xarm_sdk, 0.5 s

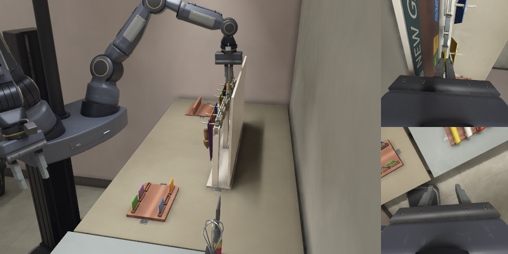R 366 -369 222, 25 0 -97, 1 -100 0, 54. L 475 508 302, 3 2 -100, -93 -37 -4, 4. Base. Camera 1155 -794 717, -51 76 -40, 83 56 0
right.set_servo_cartesian([365.8, -369.3, 222.3, 179.9, -14.7, 0.6])
right.set_gripper_position(417)
left.set_servo_cartesian([475.0, 507.8, 301.7, -177.9, 0.3, -68.1])
left.set_gripper_position(30)
base.move(0.0, 0.0, 0.0)

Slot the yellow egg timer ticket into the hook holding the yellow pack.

right.set_servo_cartesian([366.0, -369.4, 222.2, 179.9, -14.7, 0.6])
left.set_servo_cartesian([473.7, 507.2, 290.3, -177.9, 0.3, -68.1])
left.set_gripper_position(42)
base.move(0.0, -0.1, 0.0)
